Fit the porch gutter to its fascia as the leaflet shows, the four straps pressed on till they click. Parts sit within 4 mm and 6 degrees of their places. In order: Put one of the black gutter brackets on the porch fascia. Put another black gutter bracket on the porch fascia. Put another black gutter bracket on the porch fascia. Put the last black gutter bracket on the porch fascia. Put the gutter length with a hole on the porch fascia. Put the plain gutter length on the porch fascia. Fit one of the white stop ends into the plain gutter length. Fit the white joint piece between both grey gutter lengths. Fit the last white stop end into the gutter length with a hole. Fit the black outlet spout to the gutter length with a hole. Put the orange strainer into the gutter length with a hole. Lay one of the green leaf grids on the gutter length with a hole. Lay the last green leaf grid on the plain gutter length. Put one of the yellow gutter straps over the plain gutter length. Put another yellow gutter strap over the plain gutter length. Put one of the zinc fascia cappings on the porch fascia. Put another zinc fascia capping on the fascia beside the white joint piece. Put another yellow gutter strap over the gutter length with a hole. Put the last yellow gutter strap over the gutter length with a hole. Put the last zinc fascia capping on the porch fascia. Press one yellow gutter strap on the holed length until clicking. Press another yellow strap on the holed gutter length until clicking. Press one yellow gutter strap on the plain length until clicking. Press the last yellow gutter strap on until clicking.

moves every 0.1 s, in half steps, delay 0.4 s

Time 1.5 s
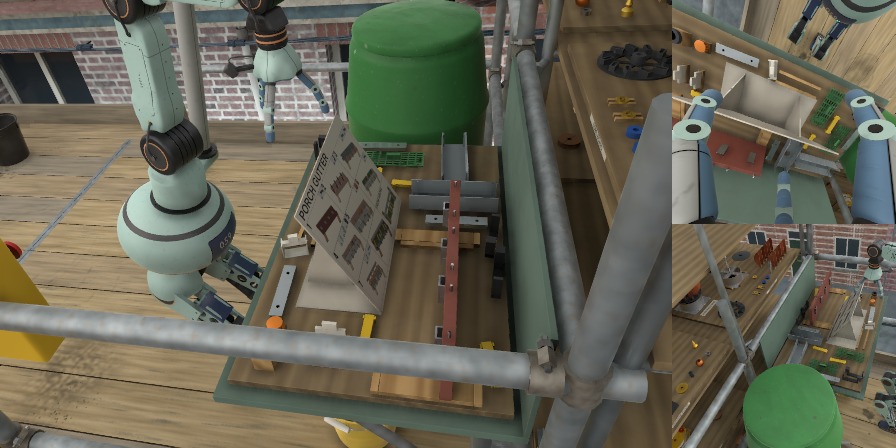C540 R457623489501600500531500595142t500418647i571541647m429541647e382569531

hold
R500496500
R500486500e500486500
R500472500e498472499
R500460500e498462499
R500450500e500460500
R501446498e501460498
R501452498e501460498
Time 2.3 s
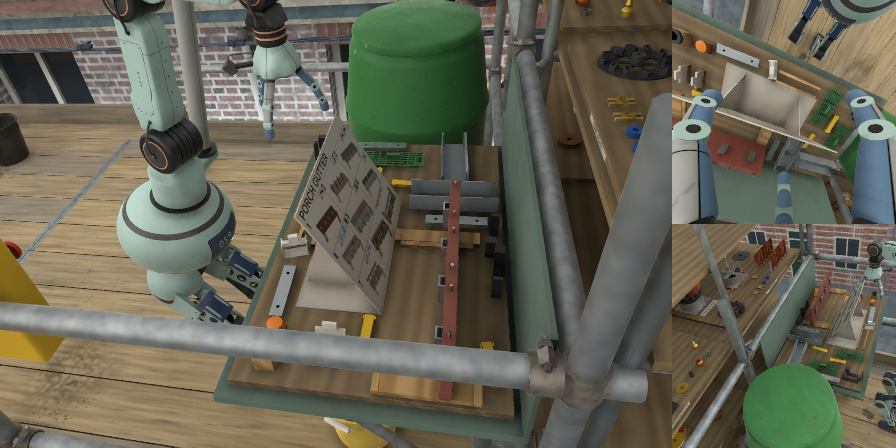C540 R457619489501600500531500595142t500418647i571541647m429541647e382566531

R500460500500500500500e500460500
R502460501e497458500
R502458501e500456500
R501456498e500456500
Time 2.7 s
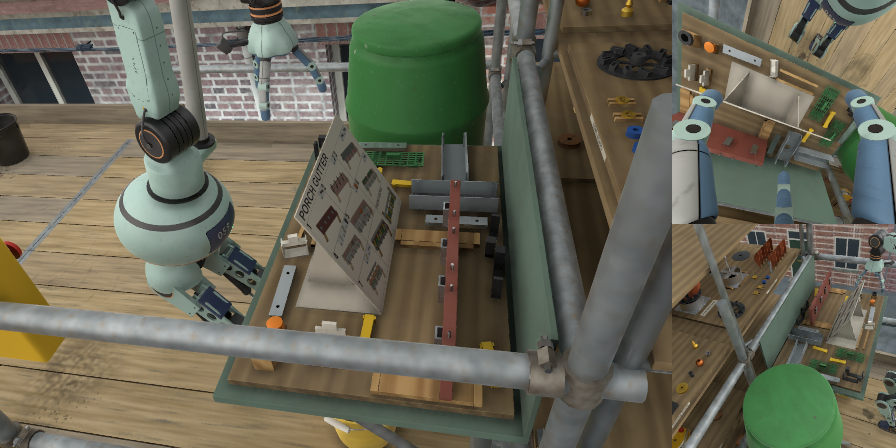C540 R457608489501600500531500595142t500418647i571541647m429541647e382557531

R501458498e500454500
R500458500e497452500
R500458500e497452500
R500460500e497452500
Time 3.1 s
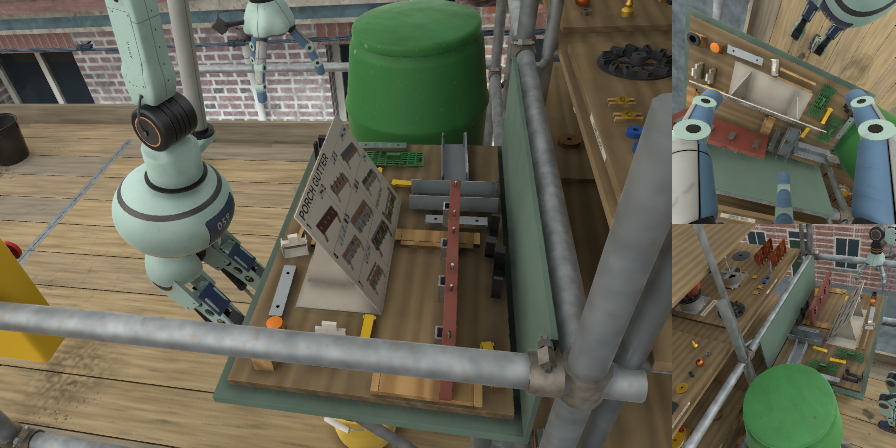C540 R457599489501600500531500595142t500418647i571541647m429541647e382548531

R500470500e497454500
R500482500e497462500
R500496500
R499504502
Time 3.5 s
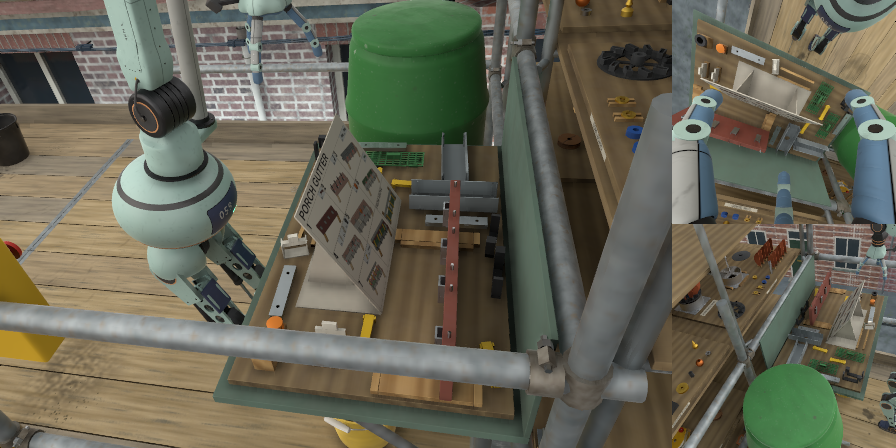C540 R457590489501600500531500595142t500418647i571541647m429541647e382538531

hold
hold
hold
R504498498 B501499501
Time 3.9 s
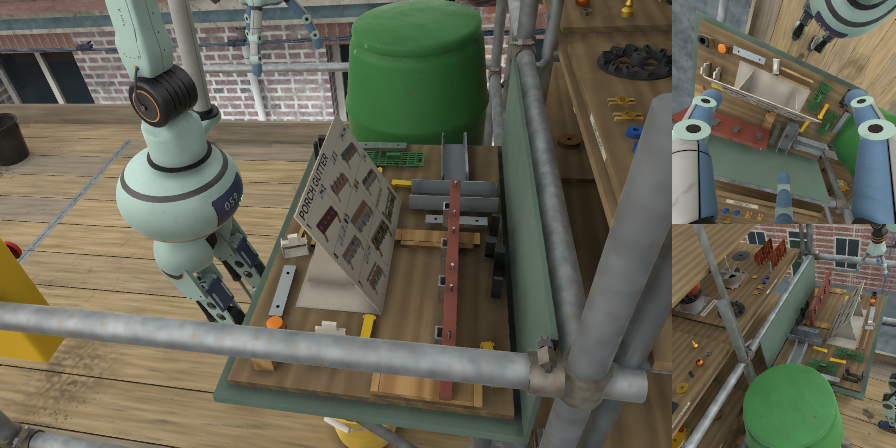C540 R458589489500600500531500595142t500418647i571541647m429541647e382532531

B504494507
B509487516
B515479526
B519474532
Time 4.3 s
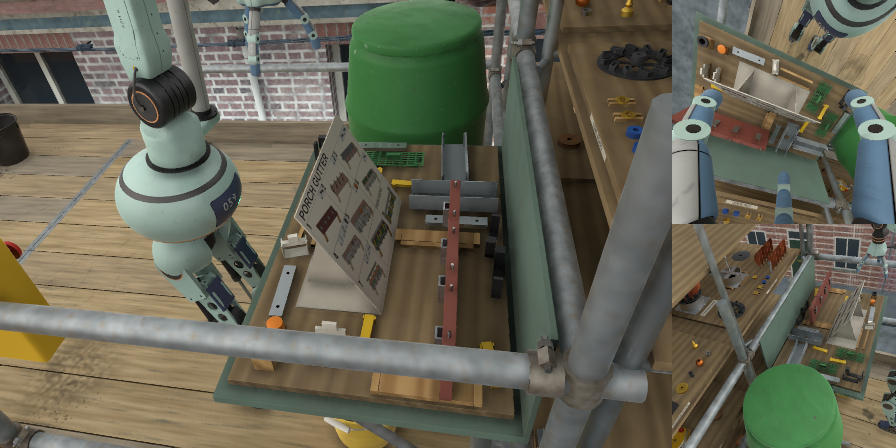C540 R457588489501600500531500595142t500418647i571541647m429541647e382533531

B520472534
B518475531
B513481523
B507490513
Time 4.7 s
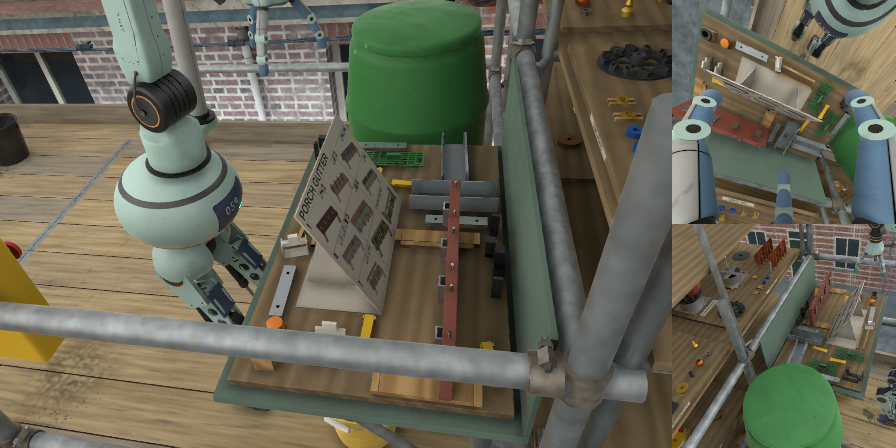C540 R463588485501600500524500597142t500418647i571541647m429541647e384533522

hold
hold
hold
hold
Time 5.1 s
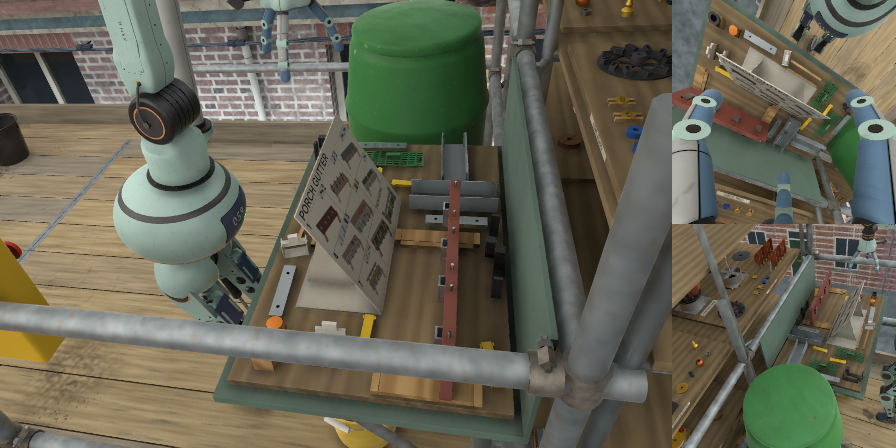C540 R469588480501600500517500599142t500418647i571541647m429541647e388533512

hold
hold
hold
R499492507t500505500i495497500m505497500
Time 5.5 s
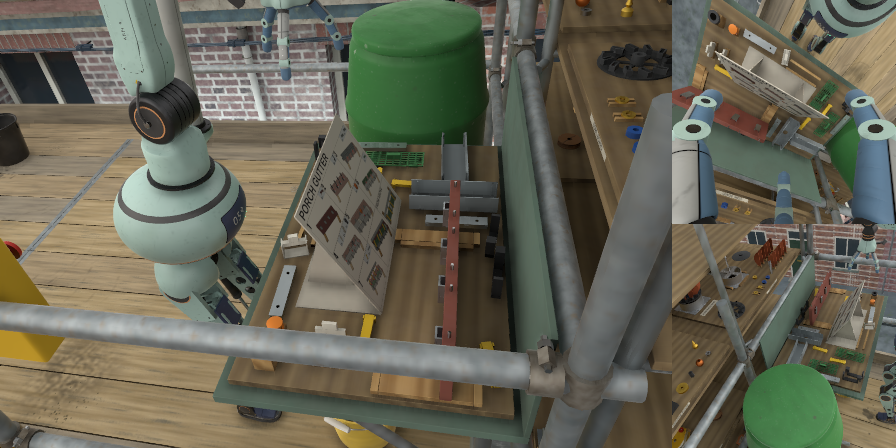C540 R469588481501600500517500598142t500418647i571541647m429541647e388533512

R498490514t500512500i490494500m510494500
R496516533i490494500m510494500
R493550555t500509499i491495499m509495499
R492572572500502500500t500506500i491495500m509495500
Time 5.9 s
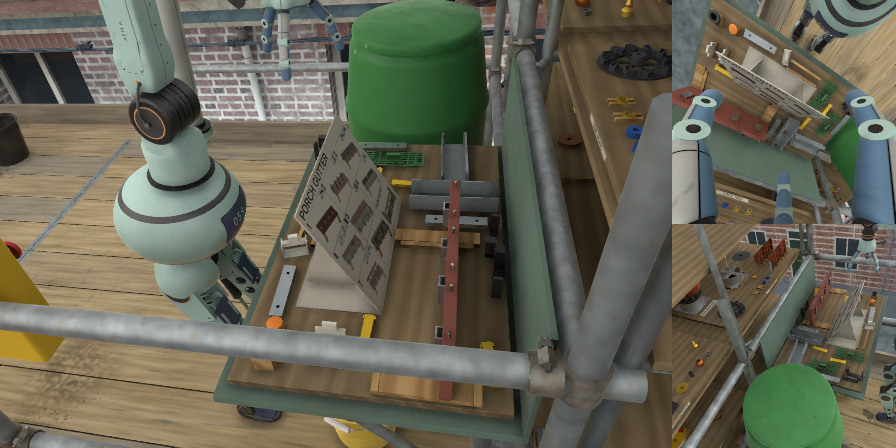C540 R469587482501600500517500598142t500419647i570540647m430540647e388533512

R490582580t500506500i490495500m510495500
R490586583t500506500i490494500m510494500
R489586585t500507500i490494500m510494500
R489586585t500507500i490494500m510494500
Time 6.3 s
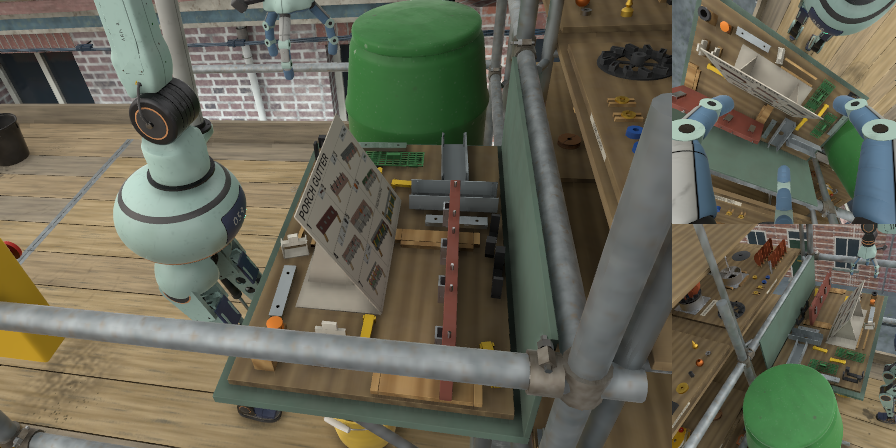C540 R468596492501600499518501598116t500432647i557533647m443533647e383533512

R490586583502502501500t500508500i490494500m510494500
R490588583t500508500i490494500m510494500
R492588584t500509500i490494500m510494500
R490588583t500509500i489494500m511494500
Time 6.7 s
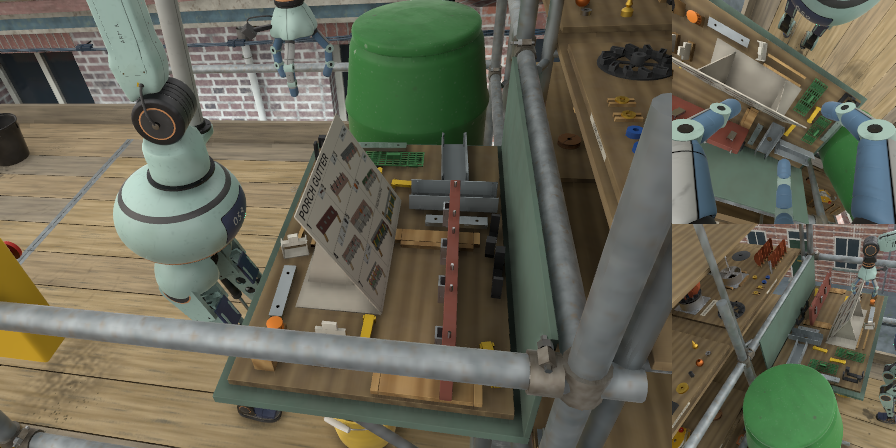C540 R466615510501600499518501598093t500441647i545526647m455526647e381533510

R492586582501502498500t500511500i489494500m511494500
R490588583t500512500i489494500m511494500
R492588584t500512500i489494500m511494500
R492588584t500512500i495497500m505497500
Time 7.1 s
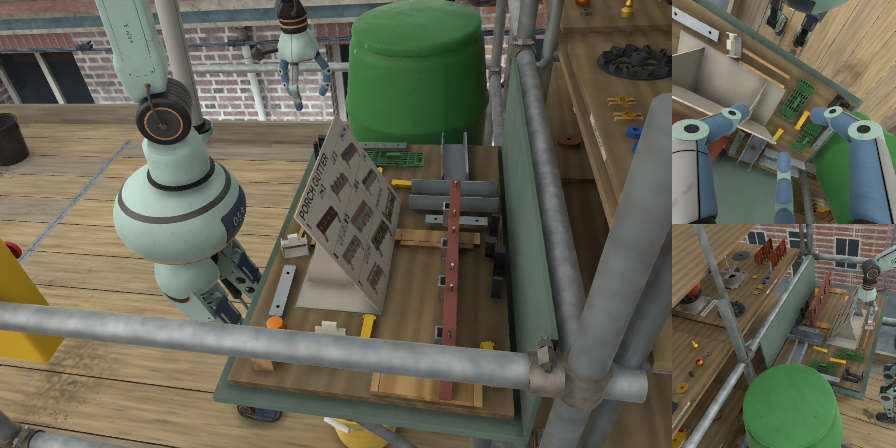C540 R464634528500600499519501598068t500451647i533519647m467519647e389533509

R492588584503502500500t500512500i495497500m505497500
R490588583t500512500i497498500m503498500
R492588582t500504498i492495497m508495497
R492588582t500518492i475486486m525486486
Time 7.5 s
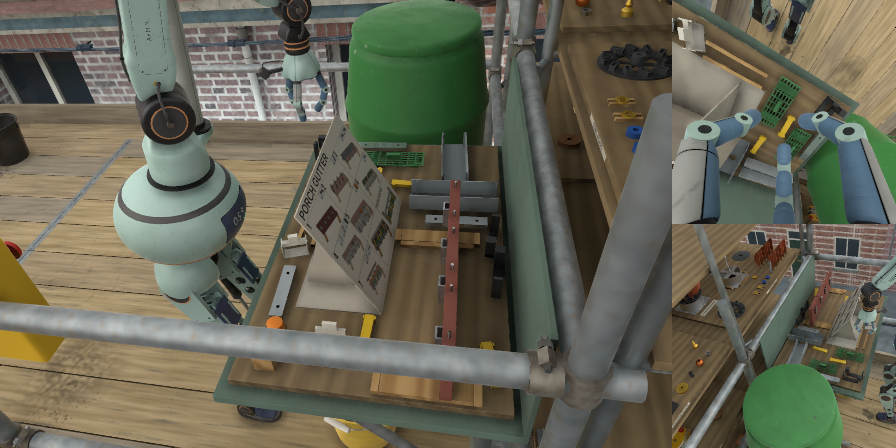C540 R462653546500600499520501598040t500466647i522513647m478513647e404535515

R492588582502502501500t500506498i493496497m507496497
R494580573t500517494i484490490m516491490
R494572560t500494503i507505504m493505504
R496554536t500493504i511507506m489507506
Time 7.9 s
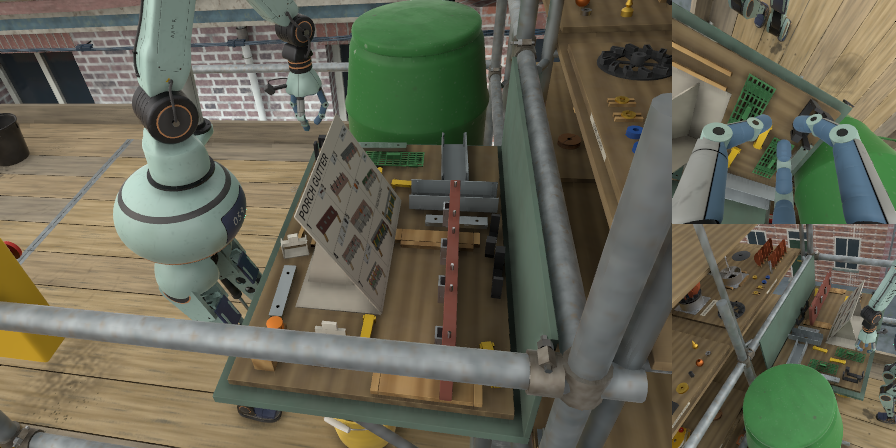C540 R460672564500600499521501598017t500478644i512507644m488507644e420541530

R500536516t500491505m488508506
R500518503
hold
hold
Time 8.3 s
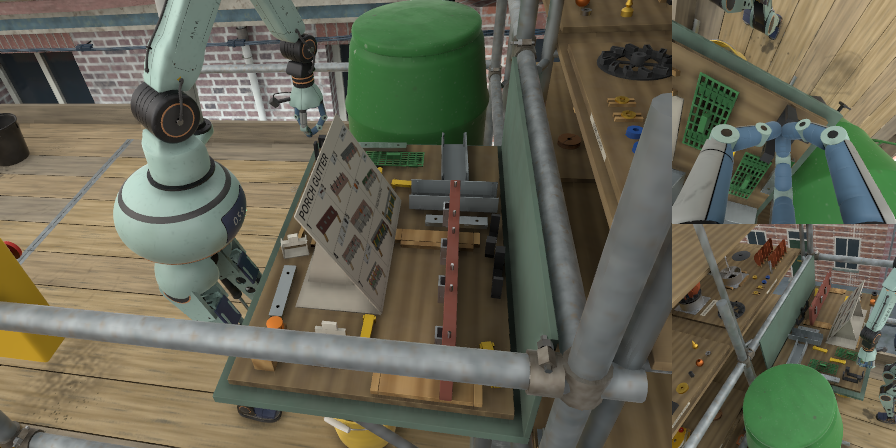C540 R458688577499600499522501598011t500482644i510505643m490506643e430551544

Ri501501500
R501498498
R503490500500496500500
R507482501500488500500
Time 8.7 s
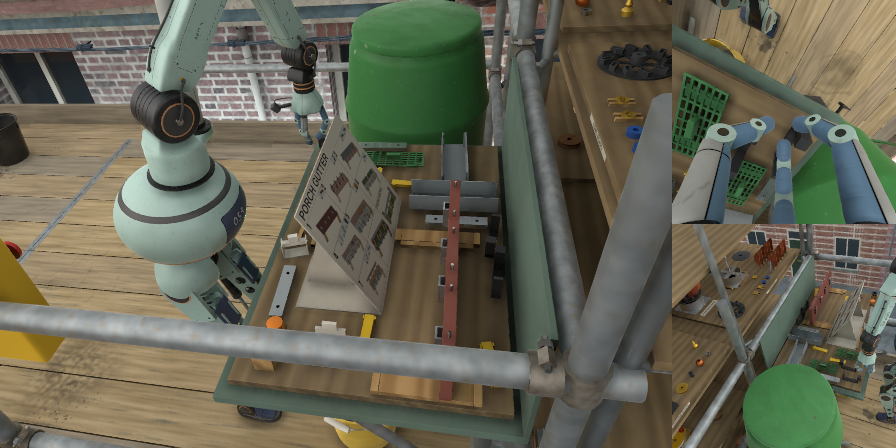C540 R458690578500600500522500598025t500479647i518510647m482510646e431552546

R516482503500470500500
R523488504500452500500
R527494505500438500500
R530498504500430500500
R532500506502428501500
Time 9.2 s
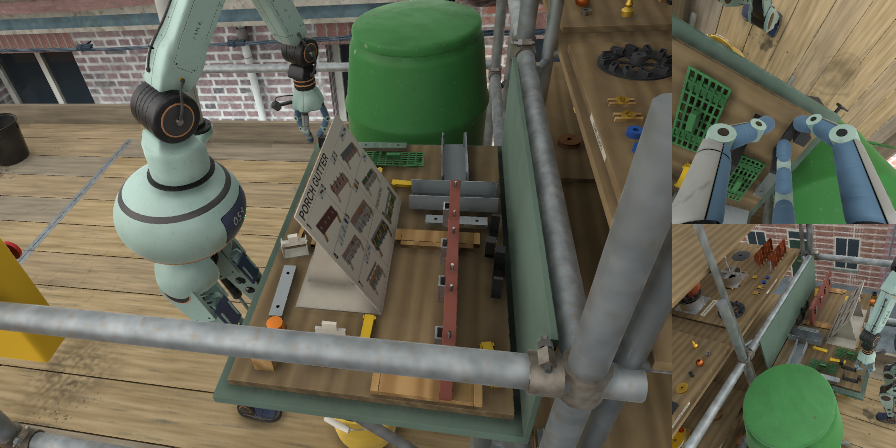C540 R460687578500600500511500599026t500479647i518511647m482510646e430551544

R532500506502428501500
R533500504501428498500
R533500504501428498500
R532500506500428500500
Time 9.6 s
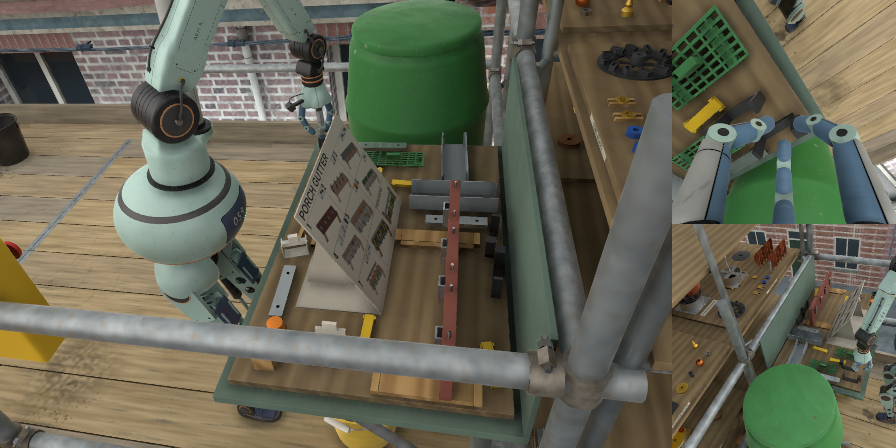C540 R466686579500600500462500593026t500479647i518511647m482510646e432552544

R532500506500428500500
R532500506500428500500
R533500504500428500500
R533500504500428500500
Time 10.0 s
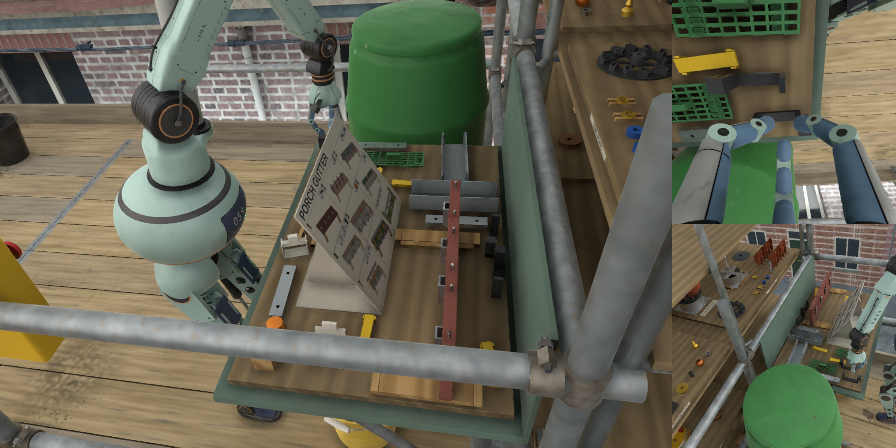C540 R473686580500600500420500560026t500479647i518511647m482510646e436554544

R532500506501430498500
R527504505503436500500
R525510505500442500500
R519516503500462500500
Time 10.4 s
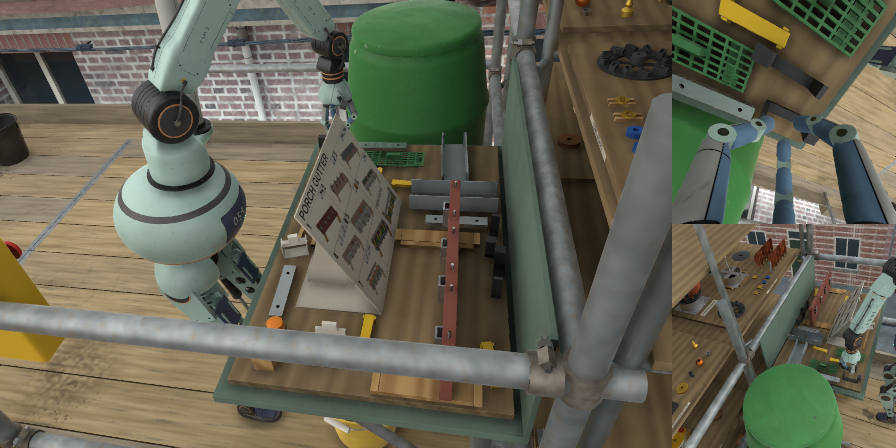C540 R480686581500600500400500510026t500479647i518511647m482510646e439557545

R510520501500480500500
R503514500500492500500
hold
hold
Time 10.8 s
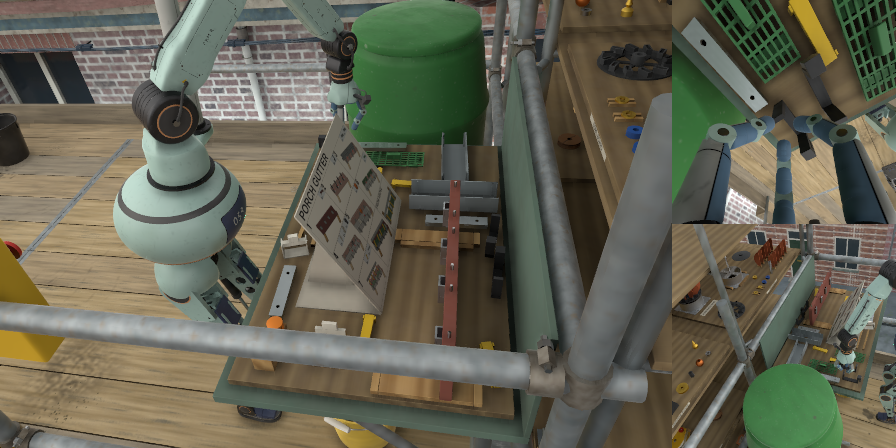C540 R486688582500600500405500470026t500479647i518511647m482510646e442560546

R498508499501500498500
R498518499
R497530500501500498500
R499536502
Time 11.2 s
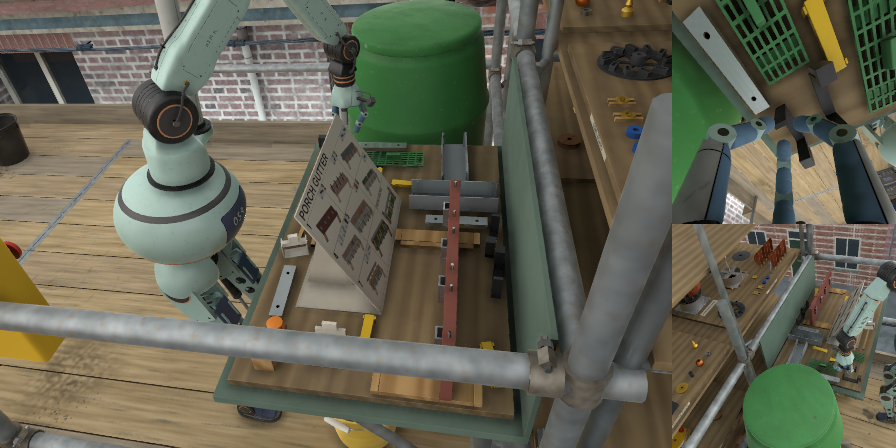C540 R486690582500600500406500466026t500479647i518511647m482510646e443561547

R500532500
R500522500
R500510500
hold
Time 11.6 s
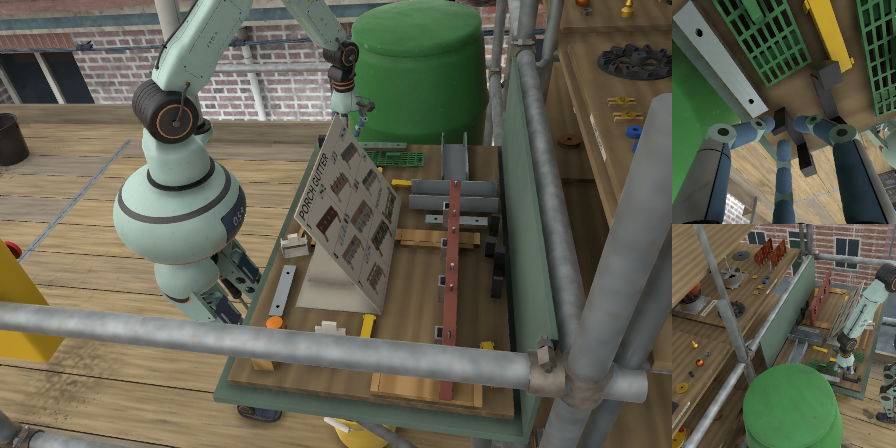C540 R486695582501600501406501466026t500479647i518511647m482510646e445564548

hold
Rt500505500i495497500m504498500
hold
Rt500505500i495497500m504498500
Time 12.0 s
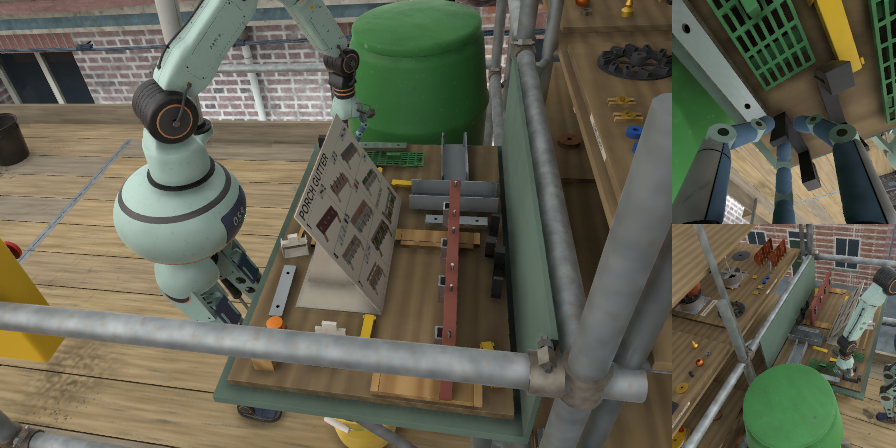C540 R486698582501600501406501466026t500479647i518511647m482510646e446566549

Rt500505500i495497500m504498500
Rt500505500i495497500m504498500
Rt500505500i495497500m504498500
Rt500505500i495497500m504497500
Rt500501499i498499499m501499499
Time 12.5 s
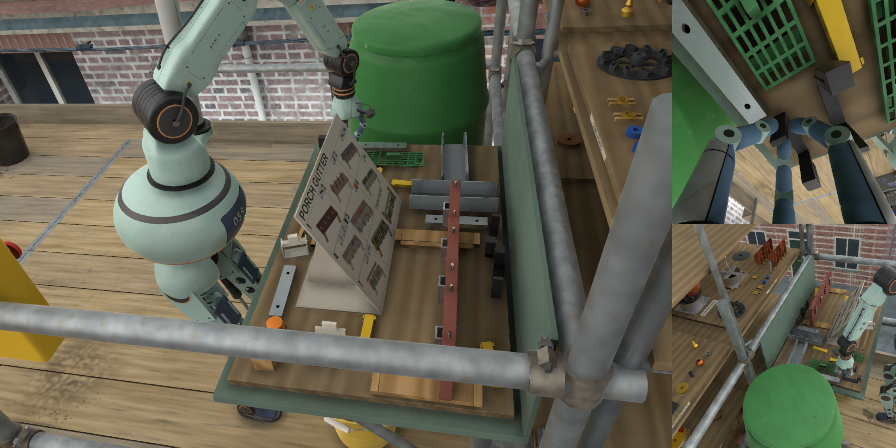C540 R486698582501600501406501466015t500485647i513508647m486508647e446566549

R500502500t500504498i494496496m506496497
Rt500509495i488493492m511494493
Rt500512494i485492491m515492491
Rt500512494i486492491m514492491
R500492500t500511494m514491491
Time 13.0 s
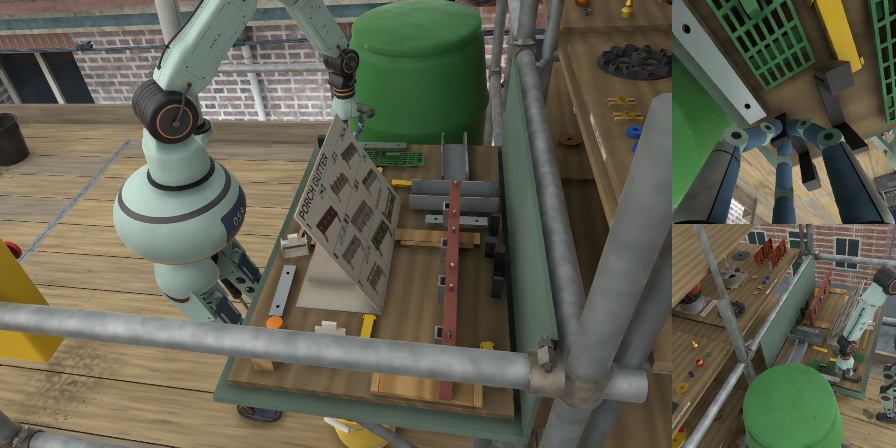C540 R486698582501600501406501466008t500488647i509505648m488507647e446566549

R500480500
R501458496500504500500t500511494m514490491
R503432490500510500500
R509424468500526500500i487492491
